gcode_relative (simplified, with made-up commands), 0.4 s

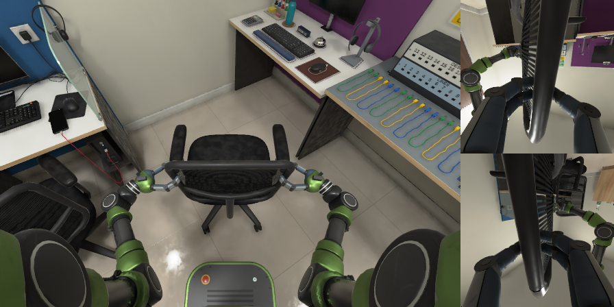R 472 -205 864, 18 98 2, -97 18 -14, 15, tips 0 -21 144, 12 11 146, -12 11 146. L 470 209 865, 18 -98 3, 97 18 15, 15, tips 0 21 144, 12 -12 146, -12 -11 146. Base. Head 0 57. Camera 98 -1 1600, 54 0 -84, 0 -100 0

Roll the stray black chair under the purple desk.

T1 G91 G1 X1.0 Y0.5 Z-0.2 A0.0 B0.0 C0.0 S0.4
T2 G91 G1 X0.7 Y0.5 Z-0.5 A0.0 B0.0 C0.0 S0.1
T2 M100 (index) 0.0 1.1 -0.2
T2 M100 (middle) 0.0 1.8 -0.5
M100 (base) 58.9 34.4 -2.7
